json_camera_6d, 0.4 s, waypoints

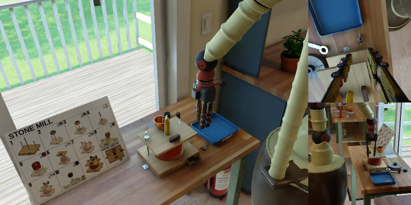R 202 76 1146, 4 83 56, 40 50 -77, 36. Camera 892, -5 -82 -56
{"arm": {"position": [0.202, 0.076, 1.146], "rotation": [0.914, -0.257, 0.313, 0.404, 0.501, -0.765], "gripper": 0.036}}

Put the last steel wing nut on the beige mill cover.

{"arm": {"position": [0.226, 0.171, 1.216], "rotation": [0.844, -0.336, 0.417, 0.533, 0.457, -0.712], "gripper": 0.036}}
